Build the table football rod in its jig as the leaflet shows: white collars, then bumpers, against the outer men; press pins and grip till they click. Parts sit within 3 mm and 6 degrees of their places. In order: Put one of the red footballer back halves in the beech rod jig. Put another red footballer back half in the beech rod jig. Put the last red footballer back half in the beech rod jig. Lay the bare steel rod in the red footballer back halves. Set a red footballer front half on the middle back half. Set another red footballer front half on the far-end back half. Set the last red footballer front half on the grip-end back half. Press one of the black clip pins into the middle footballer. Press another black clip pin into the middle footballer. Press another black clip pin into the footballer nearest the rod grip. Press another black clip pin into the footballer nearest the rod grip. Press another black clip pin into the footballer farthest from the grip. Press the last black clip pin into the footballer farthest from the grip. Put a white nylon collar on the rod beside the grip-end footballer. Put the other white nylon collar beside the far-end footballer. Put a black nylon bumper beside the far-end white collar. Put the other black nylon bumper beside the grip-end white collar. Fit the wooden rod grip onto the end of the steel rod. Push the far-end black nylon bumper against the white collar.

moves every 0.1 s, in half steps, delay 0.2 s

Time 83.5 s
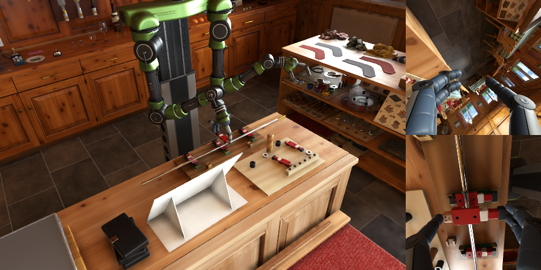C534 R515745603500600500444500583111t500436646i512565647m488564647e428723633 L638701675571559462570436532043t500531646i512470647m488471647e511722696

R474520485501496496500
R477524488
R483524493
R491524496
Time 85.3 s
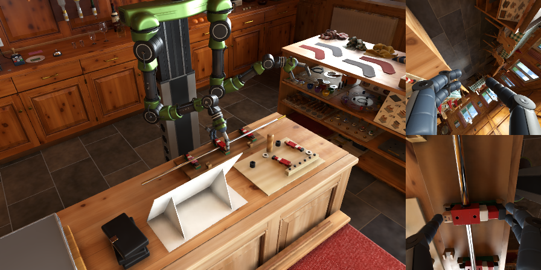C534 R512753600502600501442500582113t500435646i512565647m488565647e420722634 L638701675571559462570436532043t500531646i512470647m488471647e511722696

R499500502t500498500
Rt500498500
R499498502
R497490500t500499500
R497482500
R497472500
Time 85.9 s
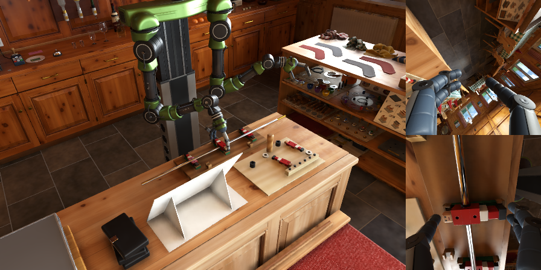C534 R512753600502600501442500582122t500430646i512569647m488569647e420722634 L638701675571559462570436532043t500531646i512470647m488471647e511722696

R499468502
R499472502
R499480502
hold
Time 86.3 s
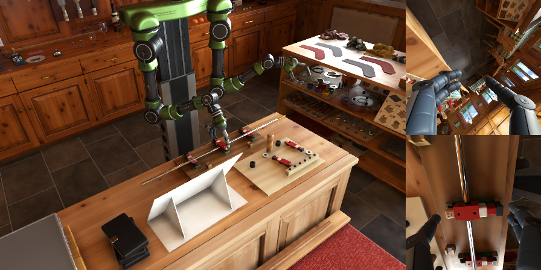C534 R511749600502600501442501582122t500430646i512569647m488569647e421722634 L638701675571559462570436532043t500531646i512470647m488471647e511722696

R497492500
hold
hold
hold
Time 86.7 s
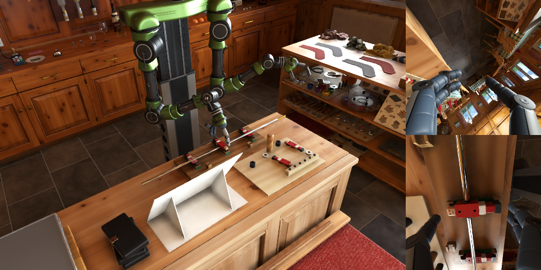C534 R512747600502600501442500581122t500430646i512569647m488569647e422722634 L638701675571559462570436532043t500531646i512470647m488471647e511722696

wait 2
R491492496500502497500 L496488495494500501500
R481482486500504493500t500504500i500496500m500496500 L497480488488500503500
R459472467500510487500t500512500i500488500m500488500 L494482471473502510500
R438464449497518483500i500488500m500488500 L493490452454504518500
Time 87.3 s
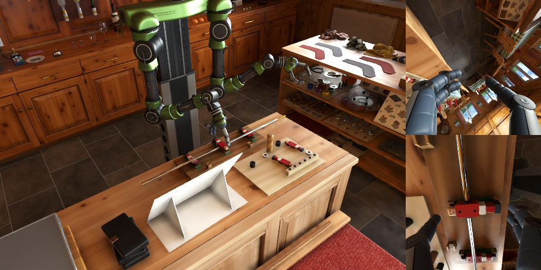C534 R511746599502600501442501582122t500430646i512569647m488569647e422722634 L638700674571558461570437533043t500531646i512470647m488471647e511722696

R417458424497528478500t500511500i500489500m500489500 L490502430434506528500
R404452401493538472500t500511500i500489500m500489500 L486510415421506536500
R405452383490544470500t500511500i500488500m500488500 L485514406412504542500
R413452369487548470500t500511500i500489500m500489500 L486514405410502548500
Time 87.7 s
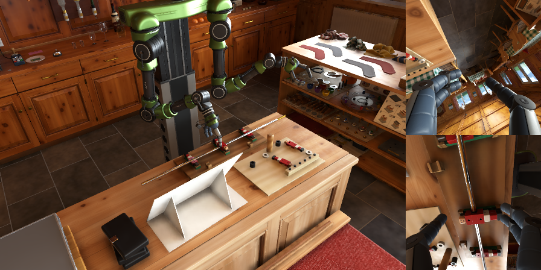C534 R502741590512599499452507587094t500444646i512555647m488555647e416722637 L637699666564553445577455546043t500531646i512470647m488471647e514723696

R415452363486548472500t500511500i500488500m500488500 L486514408409500552500
R411450365482548474500t500511500i500488500m500488500 L487514410411498556500
R404442374479546475500t500511500i500488500m500488500 L487516413413494560500
R398434385475546477500t500504500i500498500m500498500 L487516413416492563500
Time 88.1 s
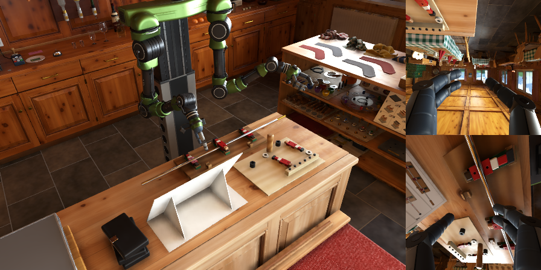C534 R488733569527595488478518596066t500458646i512541647m488541647e413720646 L635701650552534422583503556043t500531646i512470647m488471647e516723696

R388438392475546479500t500505499i500496499m500496499 L487516416418490567500
R377448397477546481500t500504500i500496500m500496500 L488518419422488569500
R367456404476546482500t500503500i500497500m500497500 L489522420426486572500
R359460411475546484500t500507498i500495499m500495499 L488526419430484575500
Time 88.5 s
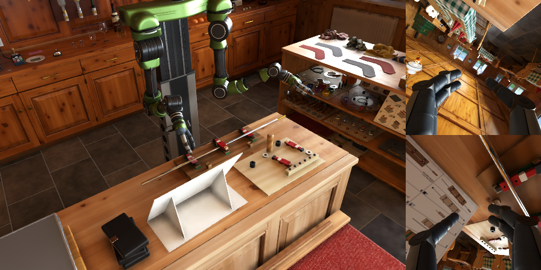C534 R472723550534589470506530595051t500466646i512534646m488534646e418720650 L633704635548512413570555546043t500531646i512470647m488471647e517723696

R354458422474544485500t500502500i500499500m500499500 L488530419435480578500
R350456431472544487500t500505499i500496499m500496499 L486536418437478582500
R348450443470542487500t500499501i500499501m500499501 L483540418443476584500
R349446448467540488500t500503500i500497500m500497500 L482546417447474588500
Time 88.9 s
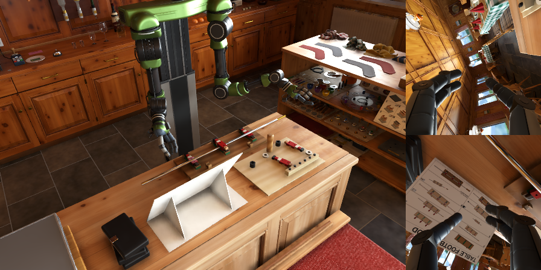C534 R450716535533580450531541586042t500471645i512530646m488530646e424720652 L631708622554499416535591521043t500531646i512470647m488471647e520723695

R358444443467536491500t500498501i500500501m500500501 L479552417453472590500
R371446432468532493500 L473558418459470592500
R391452429471526496500t500498500i500501500m500501500 L469562417467468592500
R407460434475520497500 L462568417473466594500
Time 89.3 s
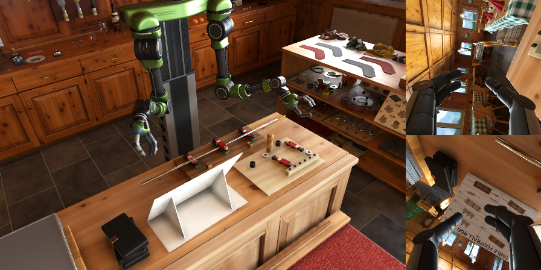C534 R427708525525568431551551569040t500472646i512528647m488528647e429721651 L629716608566504425487599494043t500531646i512470647m488471647e523722693

R428470446480514497500 L453570418479464596500
R445476460484510498500 L447570421486460596500
R467484478 L440570426493458597500
L434568428499458596500
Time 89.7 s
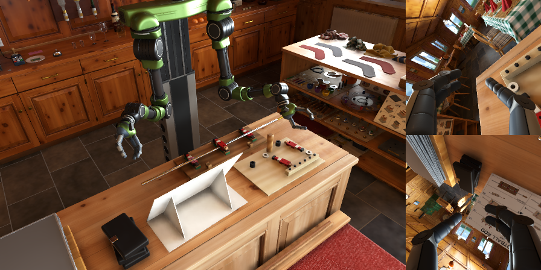C534 R413701514519558420559558556041t500470645i512529647m488528647e430722642 L623727595571529436443577472043t500531646i512470647m488471647e528722688

L427566434507456595500
L422562437513456594500
L416556443521454593500
R499500502 L411552449528454590500
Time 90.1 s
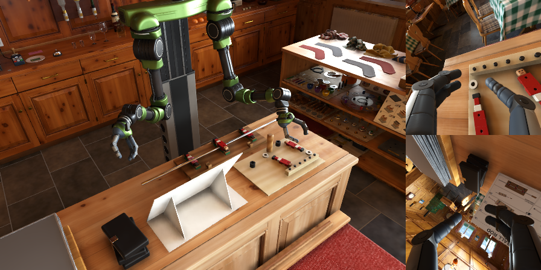C534 R410700512518555418560560553041t500470645i512529647m488529647e430722639 L613739583560565452420540455043t500531646i512470647m488471647e535720679

L412542455535456583500
L414536461538458576500
L424528471537464565500
L438522479534470552500
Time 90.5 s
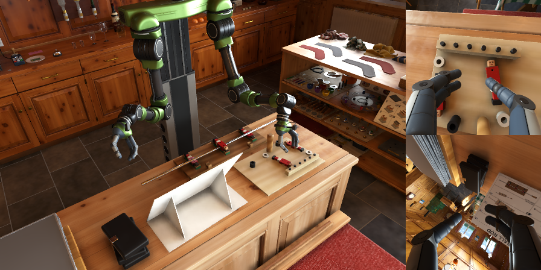C534 R410700512518555418560560553041t500470645i512529647m488529647e430722639 L598749575530593476422509438043t500531646i512470647m488471647e542715667

L457518488525480536500
L472516494518488523500
L484514498
L490510500504496508500
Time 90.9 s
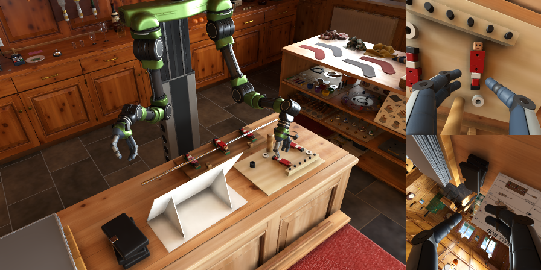C534 R410700512518555418560560553041t500470645i512529647m488529647e430722639 L588753572505600497432501427043t500531646i512470647m488471647e547709657

L496506499
hold
hold
hold
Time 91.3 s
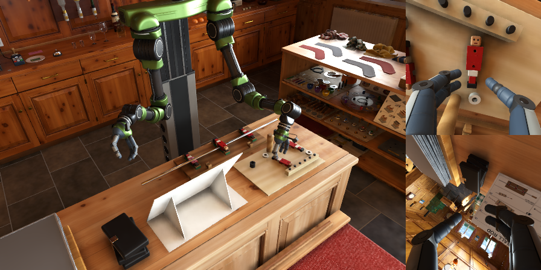C534 R410700512518555418560560553041t500470645i512529647m488529647e430722639 L586755571500600500433500425043t500531646i512470647m488471647e548708655

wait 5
R500498503 L502500504
hold
hold
hold
hold
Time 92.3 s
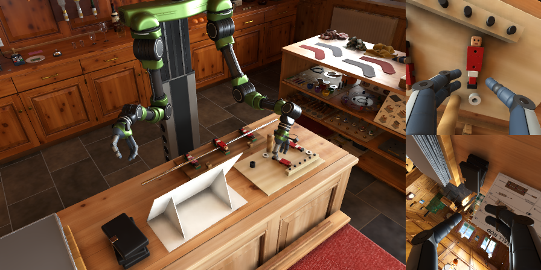C534 R410700512518555418560560553041t500470645i512529647m488529647e430722639 L587755572500600500434500425043t500531646i512470647m488471647e548708655

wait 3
L499510502
L500520500
L500528500
L502530501
L502526501
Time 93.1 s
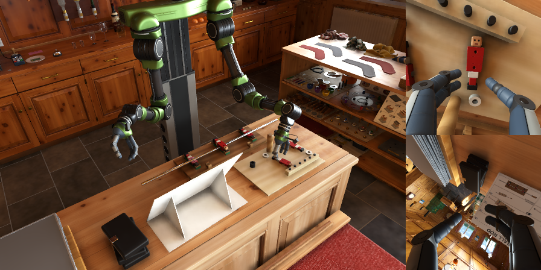C534 R410700512518555418560560553041t500470645i512529647m488529647e430722640 L587756572500600500434500425043t500531646i512470647m488471647e548708655

L500522503
R499498504 L499514502
L499510502t500496500i500504500m500504500
Lt500488500i500512500m500512500
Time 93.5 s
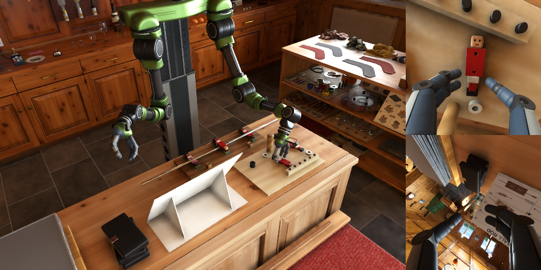C534 R410700512518555418560560553041t500470645i512529647m488529647e430722640 L587761571500600500433500425043t500531646i512470647m488471647e548708655

Lt500488500i500512500m500512500
Li500508500m500508500
Lt500497499i500502499m500502499
Lt500494498i500505498m500502499
